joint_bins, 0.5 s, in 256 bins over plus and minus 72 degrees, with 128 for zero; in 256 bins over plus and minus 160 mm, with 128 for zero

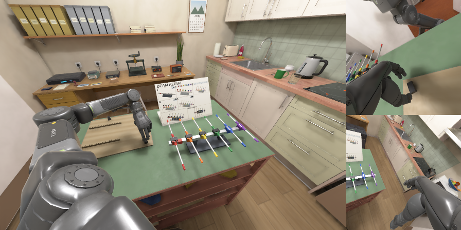R joints 130 28 -72 81 -92 109 -128, 444 -129 520, 0 0 -100, 100 0 0, 96, tips 15 -12 123, 21 106 124, 4 106 125, -13 107 122, -28 104 102. L joints 46 83 -51 84 121 -95 -108, 321 475 68, 0 0 -100, 29 96 0, 49, tips 15 -15 124, 24 -78 125, 6 -79 125, -10 -40 66, -22 -39 59. Torso joints 310. Base. Head 38 36. Camera 74 56 555, 62 50 -61, 62 -79 -2

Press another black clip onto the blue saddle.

128 128 128 128 128 128 128 255 128 128 128 128 128 128 128 128 128 128 128 128 128 128 128 128 127 128 128 128 128 128 129 128 128 128 128 128 128 128 128 128 128 128 128 128 128 128 128 128 128 128 128 128
